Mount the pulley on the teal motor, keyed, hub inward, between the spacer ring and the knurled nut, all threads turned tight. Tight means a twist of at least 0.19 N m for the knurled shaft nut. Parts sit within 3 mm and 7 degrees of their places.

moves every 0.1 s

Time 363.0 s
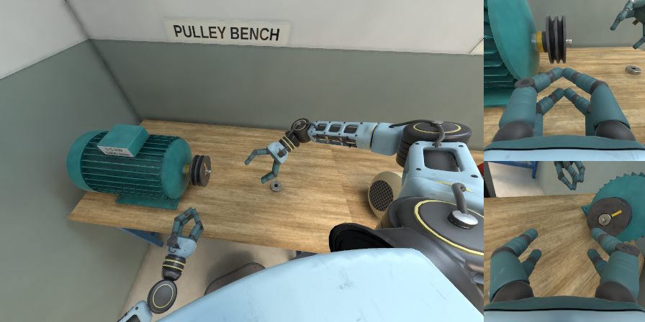C552 R517627340430558459429449549076t518454631i519546631m481546631r481454631e601562310 L460639300514510598599502485000t518504630i519491631m481493631r481506630e408603192 E478552

R524512502526473483500
R523513501525473483500
R523513501525473483500
R523513501526473483500
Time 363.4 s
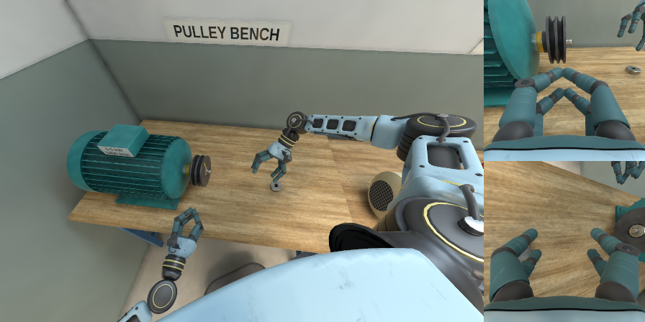C552 R526632340456581462411455508076t518454631i519546631m481546631r481454631e600558312 L460639300514510598599502485000t518504630i519491631m481493631r481506630e408603192 E478552

R523513500526473483500
R523515500526473484500
R522518500525473484500
R521521499525474484500
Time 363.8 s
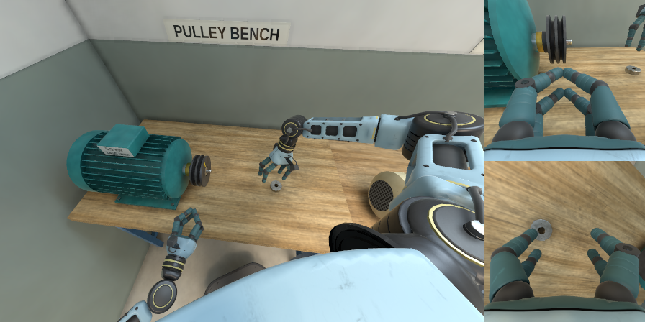C552 R534638341483596480409477467076t518454631i519546631m481546631r481454631e602556311 L460639300514510598599502485000t518504630i519491631m481493631r481506630e408603192 E478552

R519522499523476485500
R515519499519481488500
R510514499514486492500 Lt500499499
R505508499508492495500
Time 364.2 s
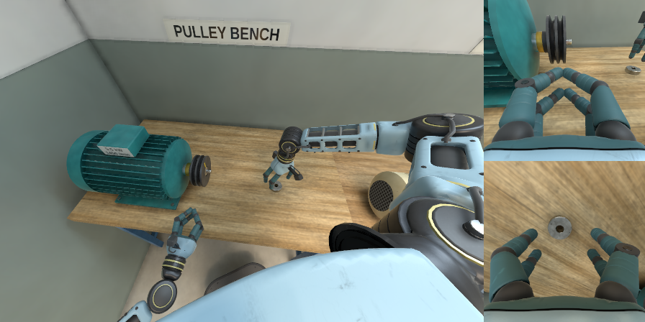C552 R540645342498600500417498444076t518454631i519546631m481546631r481454631e602557310 L460639300515510598599502485000t518504630i519491631m481493631r481506630e408603192 E478552

hold
hold
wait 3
R500500499
R500501500
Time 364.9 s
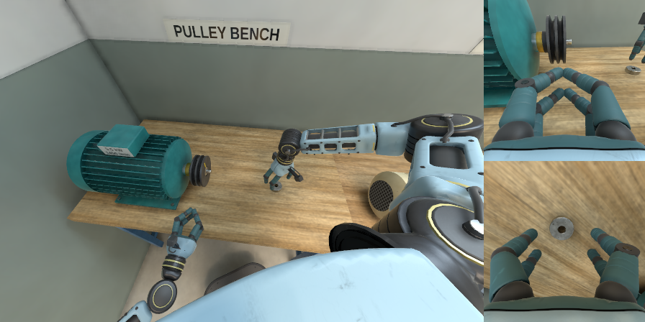C552 R540646342499600501418500443076t518454631i519546631m481546631r481454631e602557310 L460639300514510598599502485000t518504630i519491631m481493631r481506630e408603192 E478552

hold
hold
hold
R501509500t500506500i500494500m500495500r500506500
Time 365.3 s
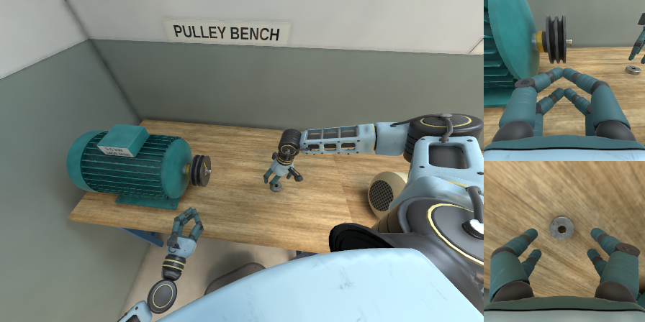C552 R540646342499600501418500443076t518454631i519546631m481546631r481454631e602557310 L460639300514510598599502485000t518504630i519491631m481493631r481506630e408603192 E478552

R502519500499501500500t500503500i500496500m500497500r500504500
R503530501t500510500i500484500m500485500r500516500e490506508
R503533502499502499500t500505500i500495500m500496500r500505500
R502530501t500505500i500495500m500496500r500505500
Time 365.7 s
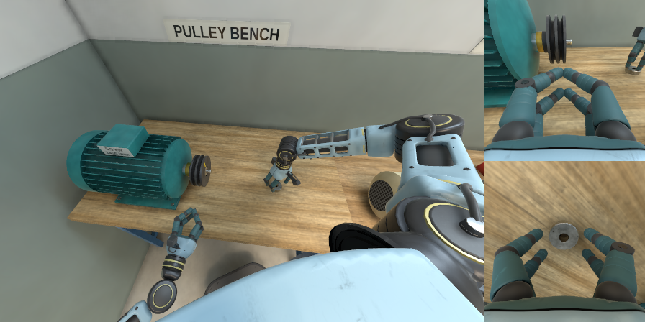C552 R541656343500600500417500444058t518462631i519536631m481537632r481464631e599559313 L460639300514510598599502485000t518504630i519491631m481493631r481506630e408603192 E478552

R501523499t500505500i500493499m500493499r500507499
R500513499t500512499i500482497m500481497r500518497
Rt500501500i500501500m500499500r500499500
hold
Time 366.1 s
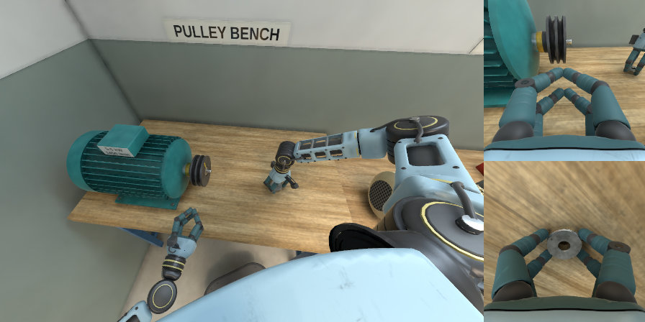C552 R541661343500600500417500444044t518468631i519529631m481529631r481471630e596562314 L460639300514510598599502485000t518504630i519491631m481493631r481506630e408603192 E478552

Ri500510501m500510501r500490501
Ri500505500m500505500r500495500
Rt500506500i500493500m500493500r500507500
Rt500512500i500488500m500488500r500512500
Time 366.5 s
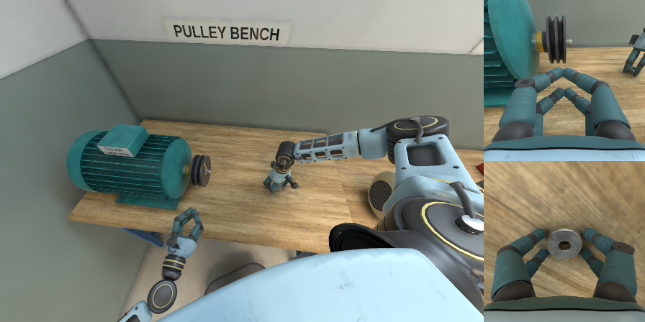C552 R541661343500600500417500444050t518467631i519533631m481533631r481467631e596562314 L460639300514510598599502485000t518504630i519491631m481493631r481506630e408603192 E478552

Rt500512500i500488500m500488500r500512500
Rt500503499i500496499m500496499r500504499
Rt500505498i500492498m500493498r500507498
Rt500507498i500488497m500489497r500510497
R500497499i500489497
R500487499r500509498
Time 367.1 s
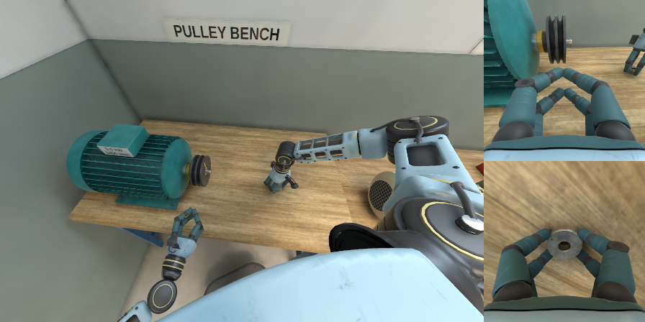C552 R541661343500600500417500444038t519473631i519527631m481526631r481474630e597562314 L460639300514510598599502485000t518504630i519491631m481493631r481506630e408603192 E478552

R499474499500500502500
R497460499501500508500m500491498
R493451499501501516500
R486452499501502525500t500508498i500489497m500489497r500510497
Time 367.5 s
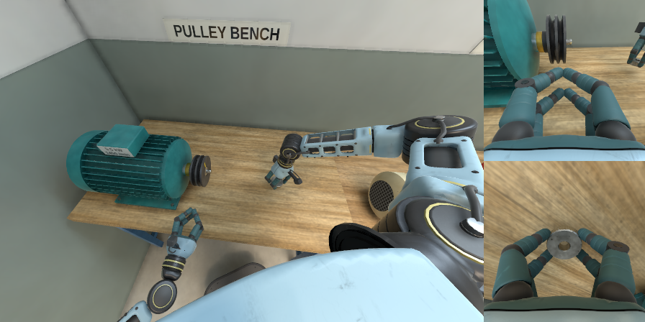C552 R540650343492600500417494445037t519473631i519527631m481526631r481474631e603558309 L460639300515510598599502485000t518504630i519491631m481493631r481506630e408603192 E478552

R477459498500503532500t500509498i500487497m500488497r500512497
R466471497500503536500t500510497i500485496m500486496r500514496
R458480496501503537500
R452486496501503537500
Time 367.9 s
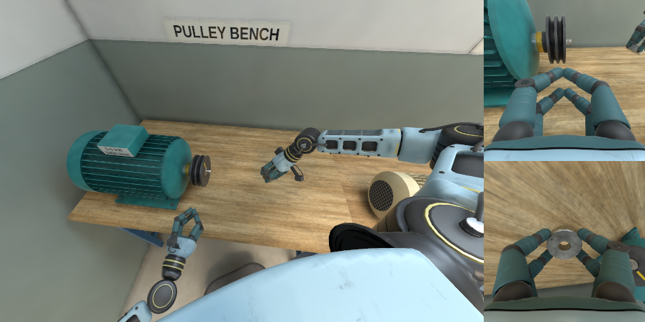C552 R529638342454589501425461447036t519474630i519526631m481525631r481475630e610556302 L460639300515510598599502485000t518504630i519491631m481493631r481506630e408603192 E478552

R449490495501503537500
R448491494501504537500
R448493495502504537500
R448494495502504537500
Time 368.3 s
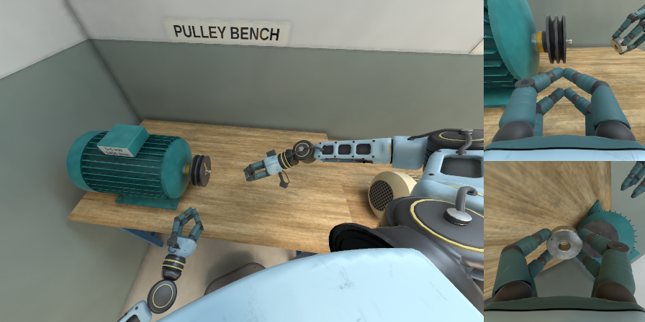C552 R510634340420560503447432449036t519474630i519526631m481525631r481475630e609561303 L460639300515510598599502485000t518504630i519491631m481493631r481506630e408603192 E478552

R447496496502504537500
R445497498501505537500
R445499500501505535500
R451501501500505530500
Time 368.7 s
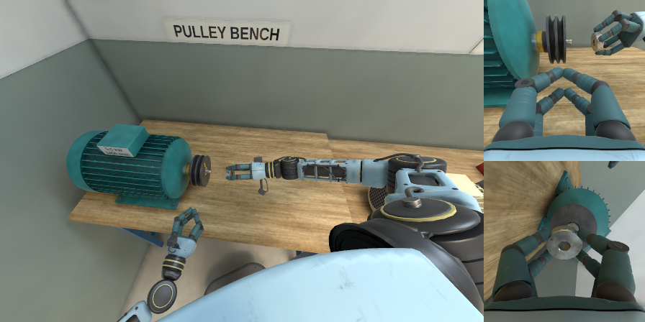C552 R490632339402521507479416450036t519474630i519526631m481525631r481475630e601582302 L460639300514510598599502485000t518504630i519491631m481493631r481506630e408603192 E478552

R460503500500504523500
R475503499500503514500
hold
hold
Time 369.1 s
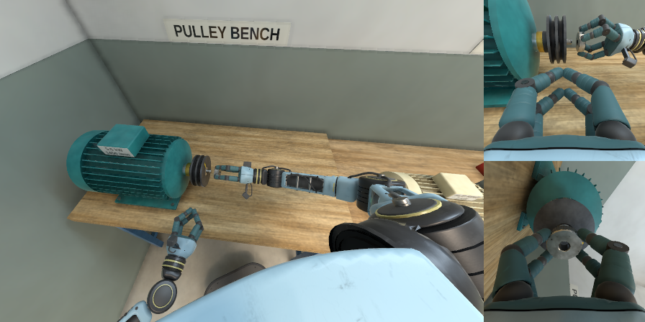C552 R480632340401500510495413450036t519474630i519526631m481525631r481475630e592595299 L460639300514510598599502485000t518504630i519491631m481493631r481506630e408603192 E478552

hold
R494499501
R488498503
R485498503
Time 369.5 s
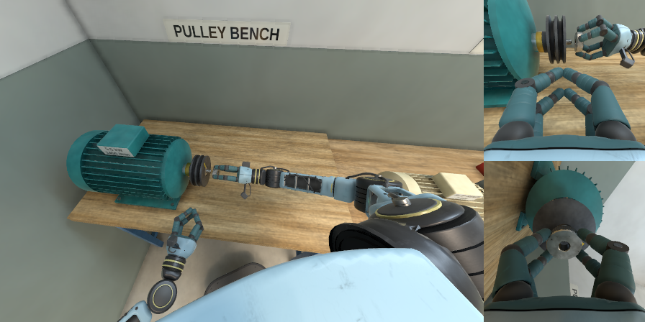C552 R478632341401500510495413451036t519474630i519526631m481525631r481475630e590596299 L460639300514510598599502485000t518504630i519491631m481493631r481506630e408603192 E478552

R487498502
R489498501
R491498500
R491499500
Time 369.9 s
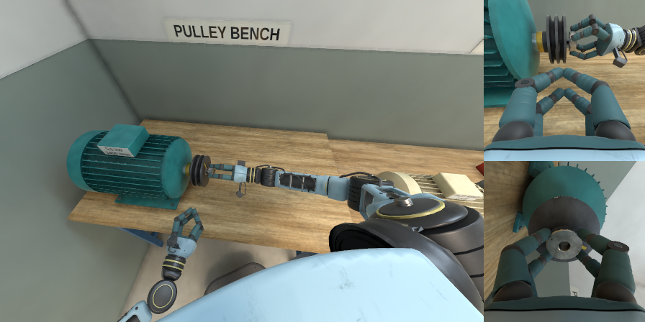C552 R474632341401500510495413451036t519474630i519526631m481525631r481475630e587597300 L460639300514510598599502485000t518504630i519491631m481493631r481506630e408603192 E478552

R491499500
R493499500
hold
hold
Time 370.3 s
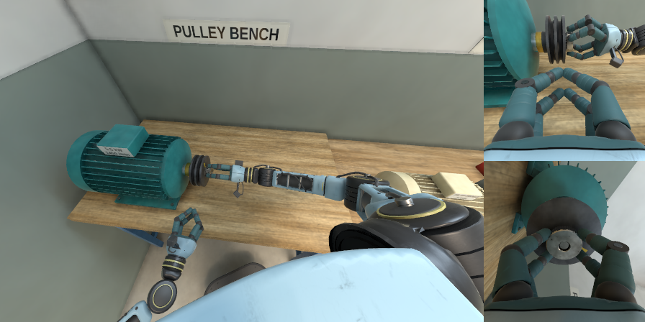C552 R472632342401500510495413451036t519474630i519526631m481525631r481475630e584598301 L460639300514510598599502485000t518504630i519491631m481493631r481506630e408603192 E478552

hold
hold
R497499500479500502500
R496499500457500505500
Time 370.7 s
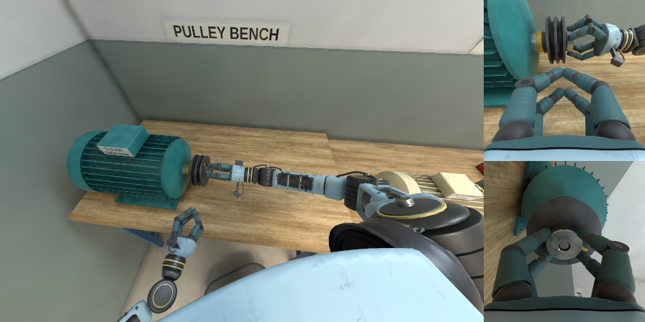C552 R472632342401500510496408462036t519474630i519526631m481525631r481475630e585597301 L460639301514510598599502485000t518504630i519491631m481493631r481506630e408603192 E478552

R496499500441500507500
R496499500436500507500t499509498i501485496m501487496r501513497
R496499500435500507500
R496499499435500507500
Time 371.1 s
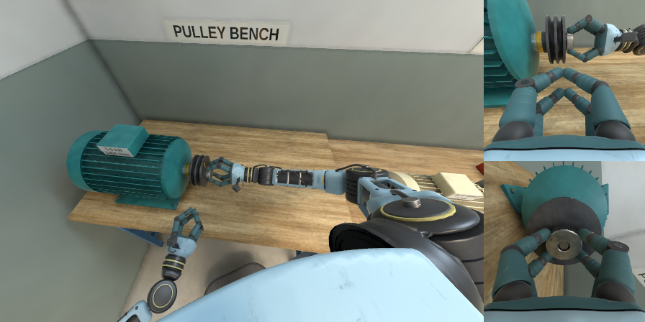C552 R472632342401500510503407536036t519473630i519526630m481525630r481475630e584594305 L460639300514510598599502485000t518504630i519491631m481493631r481506630e408603192 E478552

R496499499435500508500
R496499499435500508500
R496499499435500508500i501486496m501487496r501513496
R496499499435500508500i501486496m501487496r501513496
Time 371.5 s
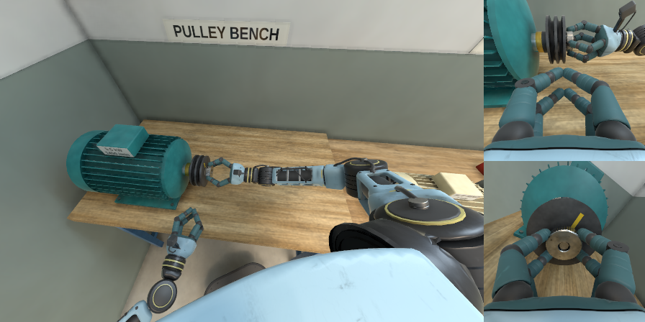C552 R472632341401500510509460591036t519473630i519526630m481525630r481474630e584590308 L460639300514510598599502485000t518504630i519491631m481493631r481506630e408603192 E478552

R496499499436500507500i501486496m501487496r501513496e494488512
R496499499436500507500i501486497m501487497r501513497e493488512
R496498499435500507500i501486496m501487497r501513497
R496498499435500508500
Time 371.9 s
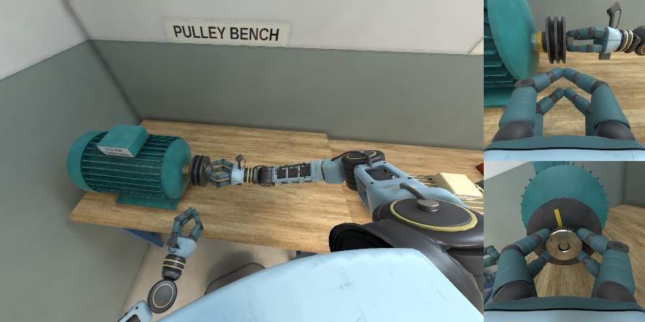C552 R471633341401500510509536593036t519473630i519526630m481525630r481474630e582586312 L460639300514510598599502485000t518504630i519491631m481493631r481506630e408603192 E478552

R496498499435500508500
R496498500439500507500
R497498500457500505500
hold
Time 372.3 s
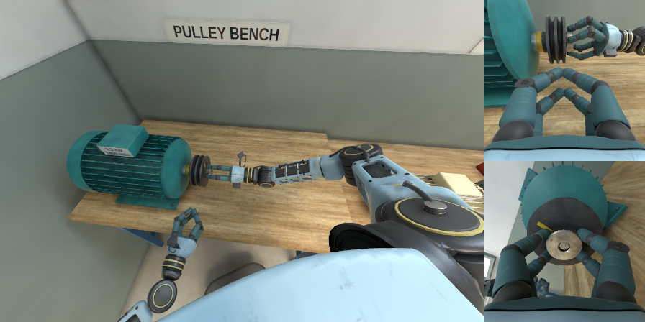C552 R471633341400500510505585552036t519474630i519526630m481525630r481475630e581584315 L460639300514510598599502485000t518504630i519491631m481493631r481506630e408603192 E478552

R497498500493501501500
Lm500503498
hold
R497499500500500500500t500507499i501489498m501490498r501510498
Rt500502499i500496499m500496499r500503499
Rt500499500i500501500m500501500r500499500
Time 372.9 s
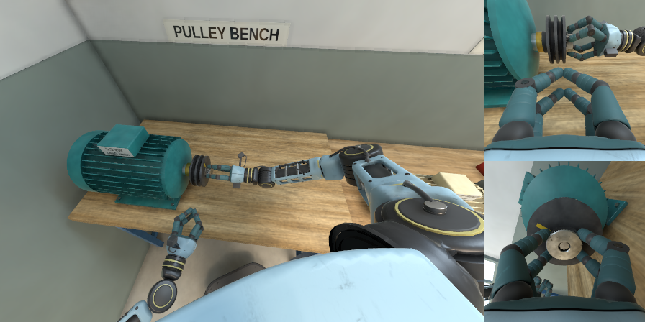C552 R472633341401500510505587550037t519473630i519526630m481525631r481474630e581584315 L460639300514510598599502485000t518504630i519491631m481493630r481506630e408603192 E478552

Rt500497500i500503500m500503500r500497500
R497499500t500496500i500504500m500504500r500496500
Rt500496500m500503500
Rt500498500r500497500
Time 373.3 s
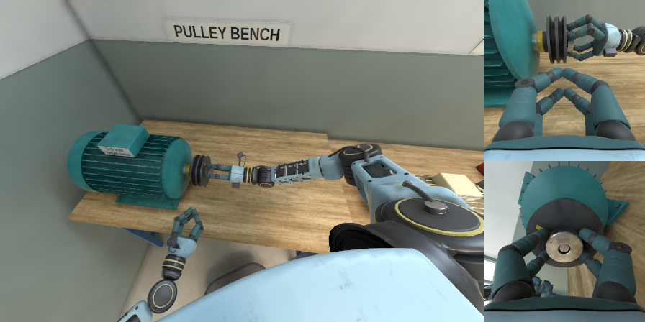C552 R471632341401500510505587550044t519469630i519530630m481529631r481471630e581584315 L460640300514510598599502485000t518504630i519491631m481493630r481506630e409603192 E478552

hold
R501500499504500499500t500499500i500502500m500503500r500498500
R501500499523500497500t500499501r500498501
R502499499544500495500i500502501r500498501
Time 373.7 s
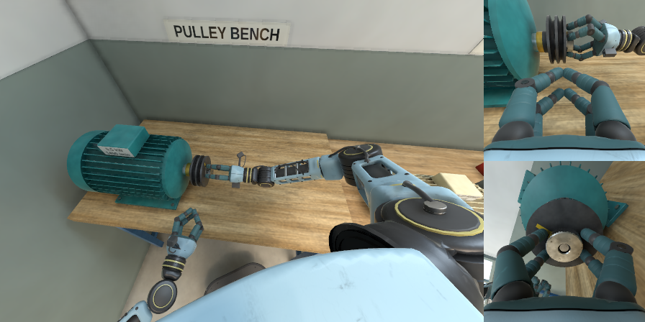C552 R471633341401500510506583556047t519468630i519531630m481531630r481469630e581584314 L460640300514510598599502485000t518504630i519491631m481493630r481506630e408603192 E478552

R502499499560500493500t500499501
R503499499565500492500
R502499499567500492500
R502499499567500492500m500501501e504507493
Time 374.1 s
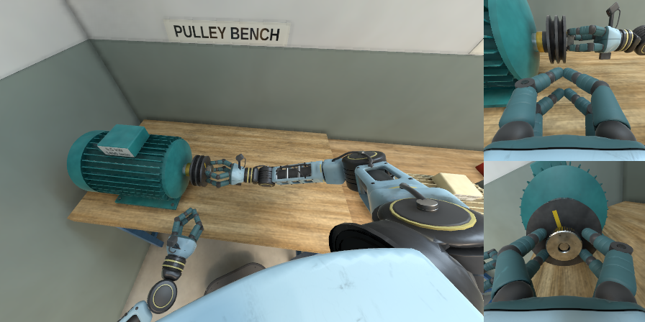C552 R472633341401500511510521597049t519467631i519533631m481532630r481467631e583587311 L460639300515510598599502485000t518504630i519491631m481493630r481506630e408603192 E478552

R501499499567500492500 Lm500504499
R501499499567500492500
R500499499567499492500
R500499499567499492500
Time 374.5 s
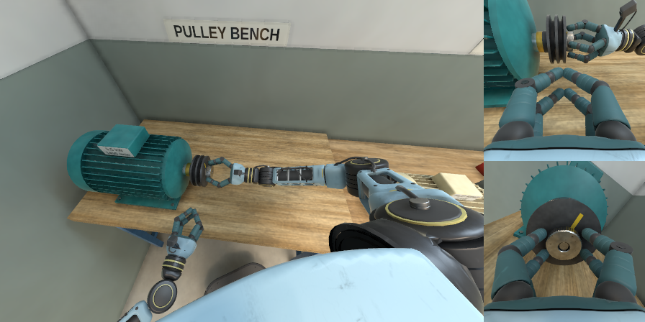C552 R472632341401500511508443582050t519467631i519533631m481533631r481467631e585590308 L460639300515510598599502485000t518504630i519491631m481493630r481506630e408603192 E478552

R500499499567500492500
R500500499567500492500
R500499499567500492500
R501500499567500492500
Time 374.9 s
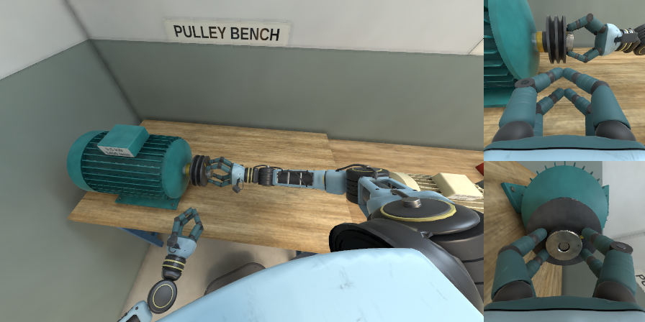C552 R472632341401501511501401514050t519467631i519533631m481533631r481467631e585594304 L460639300515510598599502485000t518504630i519491631m481493631r481506630e408603192 E478552

R501499499567500492500
R501500499567500492500
R500499499567500492500
R500500499567500492500
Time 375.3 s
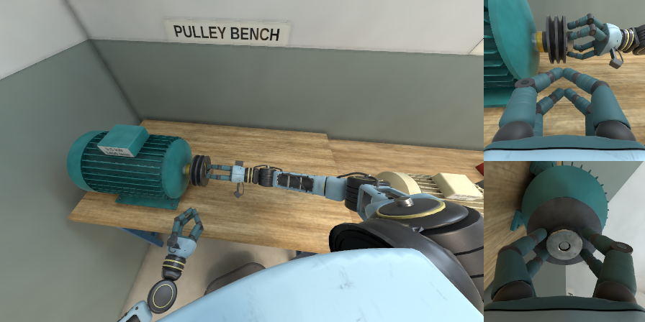C552 R472632341401500511493422437050t519467631i519533631m481533631r481467631e585598300 L460639300515510598599502485000t518504630i519491631m481493631r481506630e408603192 E478552

R500499499567500492500
R500500499567500492500
R501500499567500492500
R500500499566500492500e496510489
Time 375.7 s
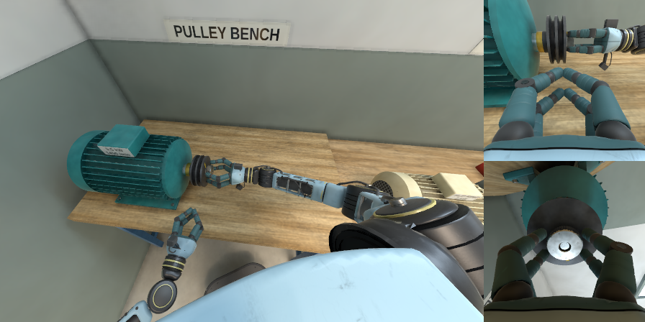C552 R472632341401500511489494401050t519467631i519533631m481533631r481467631e584602295 L460639300515510598599502485000t518504630i519491631m481493631r481506630e408603192 E478552

R500499499566500492500
R500499499567500492500
R501499499567500492500
R500500499563500493500
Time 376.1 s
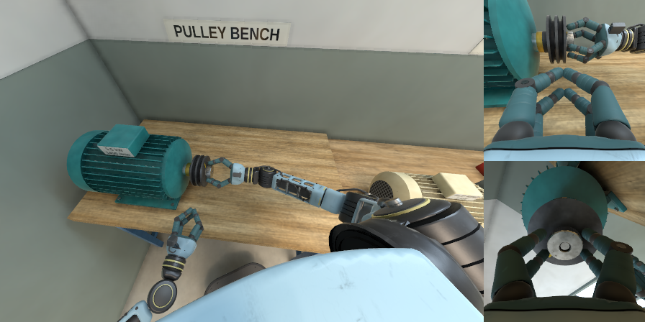C552 R472632341401500510493569428050t519467631i519533631m481533631r481467631e583606291 L460639300515510598599502485000t518504630i519491631m481493631r481506630e408603192 E478552

R500500499544500495500
R500500499523500498500
hold
hold
